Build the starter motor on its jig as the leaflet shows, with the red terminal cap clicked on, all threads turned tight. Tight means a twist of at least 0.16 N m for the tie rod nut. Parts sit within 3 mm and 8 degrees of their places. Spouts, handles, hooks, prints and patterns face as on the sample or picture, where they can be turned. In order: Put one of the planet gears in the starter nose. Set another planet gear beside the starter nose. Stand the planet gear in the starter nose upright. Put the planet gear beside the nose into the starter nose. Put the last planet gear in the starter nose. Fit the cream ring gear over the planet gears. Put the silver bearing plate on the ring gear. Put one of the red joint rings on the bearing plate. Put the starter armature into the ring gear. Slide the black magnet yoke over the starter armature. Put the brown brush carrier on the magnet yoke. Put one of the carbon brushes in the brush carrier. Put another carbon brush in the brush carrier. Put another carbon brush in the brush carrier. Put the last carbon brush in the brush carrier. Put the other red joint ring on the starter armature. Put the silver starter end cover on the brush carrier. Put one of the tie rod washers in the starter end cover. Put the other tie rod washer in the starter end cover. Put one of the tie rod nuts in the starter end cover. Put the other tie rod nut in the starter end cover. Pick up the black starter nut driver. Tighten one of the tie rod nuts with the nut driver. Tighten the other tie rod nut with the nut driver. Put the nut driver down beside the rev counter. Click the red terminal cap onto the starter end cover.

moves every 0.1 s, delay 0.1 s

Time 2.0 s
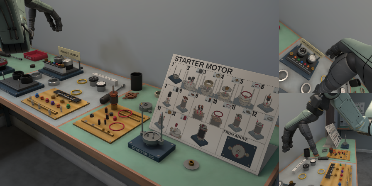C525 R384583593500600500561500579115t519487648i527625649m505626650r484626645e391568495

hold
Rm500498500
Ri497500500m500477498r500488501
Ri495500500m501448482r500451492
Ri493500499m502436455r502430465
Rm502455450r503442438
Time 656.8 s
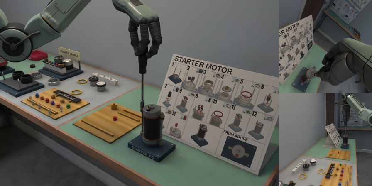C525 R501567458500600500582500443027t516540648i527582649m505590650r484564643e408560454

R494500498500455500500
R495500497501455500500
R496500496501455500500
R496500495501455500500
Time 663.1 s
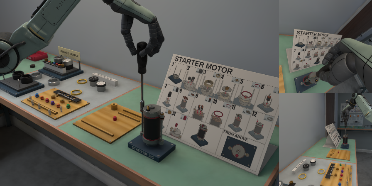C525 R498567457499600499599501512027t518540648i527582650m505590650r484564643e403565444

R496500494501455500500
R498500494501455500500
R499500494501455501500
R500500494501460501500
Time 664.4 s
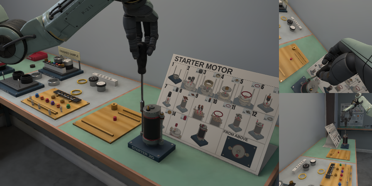C525 R497567453500600500534500594025t518541648i527582650m505589650r484564643e418553430

Rt501505499i500497500
Rt501508498m501497500
Rt502511497i501497500m501495499
Rt502512496
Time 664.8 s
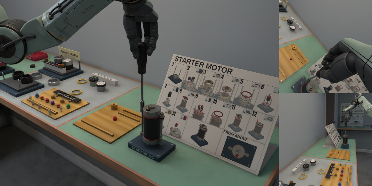C525 R497567453500600500534500594018t518546649i527579650m505587650r484564643e418553430

Rt501512496i501497500m500494498
hold
Rt500511497i500497500
hold
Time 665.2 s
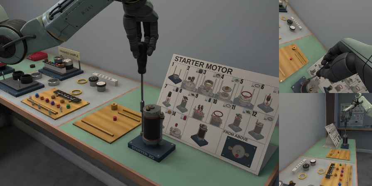C525 R497567453500600500534500594016t519548648i529579651m505587650r484564643e418553430

hold
R500500501500510500500
R500500503500522500500
R499500505500533500500
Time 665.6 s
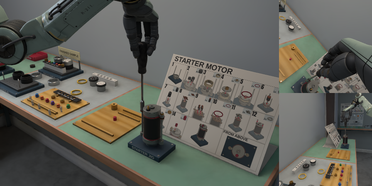C525 R497567453500600500540500592015t519549648i529578651m505588650r484564643e417554430

R499500506500541500500
R501500506500544500500
R503500506500545500500
R504500505499545500500
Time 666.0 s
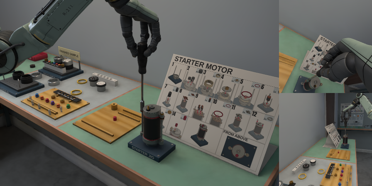C525 R497567455499600501583500555015t519549648i529578651m505588650r484564643e407562436

R504500505499545500500
R504500504499545500500
R505500503499545500500
R506500503499545500500
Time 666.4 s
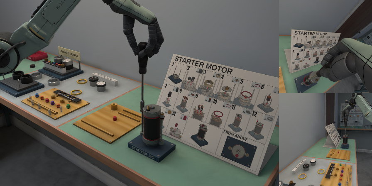C525 R499567457499600501599501490015t519549648i529578651m505588650r484564643e403564445

R507500502499545500500
R506500501499540500500
R504500500499531500500
R502500500499520500500
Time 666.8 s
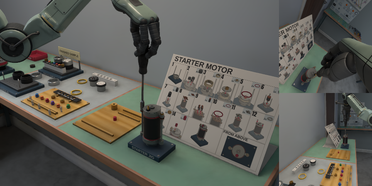C525 R501567457500600501573501431015t519549648i529578651m505588650r484564643e409559455

R501499500499509501500
hold
hold
hold
